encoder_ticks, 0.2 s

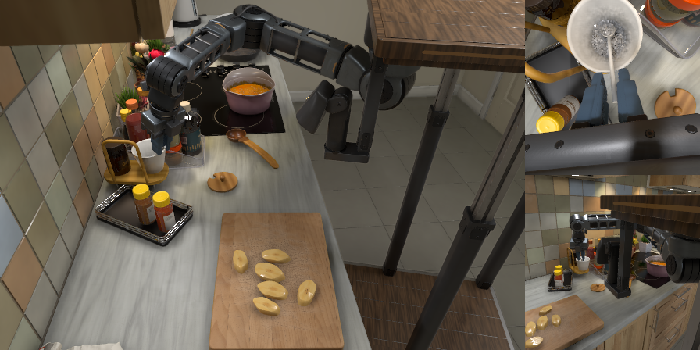R joints 22 102 -90 100 83 -93 -73, 862 194 1045, 28 -16 -95, -49 -87 0, 17. Torso joints 302. Camera 460 970 1604, 14 -78 -62, -98 -17 0
2301,3207,1022,3190,2997,988,1222,17,302

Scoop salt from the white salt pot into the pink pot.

2301,3207,1022,3190,2997,987,1222,0,302
